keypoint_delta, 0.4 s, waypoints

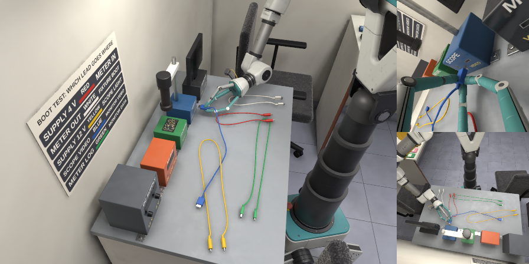R 35 797 912, -80 22 -56, 17 98 13, 2, tips 0 -15 197, 4 2 200, -3 2 200. Base. Camera 1635, 0 71 70, 100 0 0

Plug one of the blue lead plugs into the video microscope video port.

R497502501491453495508547508t500528489i461478475m538478475 B500501500
